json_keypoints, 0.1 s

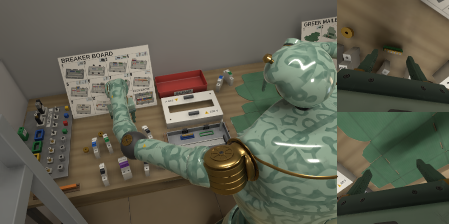R 362 -291 952, 0 0 -100, -67 -74 0, 110. L 623 347 856, 0 0 -100, -11 -99 0, 70. Base. Camera -158 508 1761, 60 -30 -74, -49 -87 -5
{"right": {"points": [362.1, -291.8, 1072.0, 405.1, -243.0, 952.0, 318.3, -339.7, 952.0]}, "left": {"points": [622.5, 347.0, 976.1, 617.7, 302.2, 856.2, 627.4, 391.4, 856.0]}, "base": [0.0, 0.0, 0.000]}

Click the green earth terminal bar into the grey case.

{"right": {"points": [362.1, -292.0, 1071.9, 405.1, -243.1, 951.9, 318.3, -339.9, 951.9]}, "left": {"points": [623.0, 346.5, 971.9, 618.0, 301.7, 852.0, 628.0, 390.9, 851.8]}, "base": [0.0, 0.1, 0.000]}
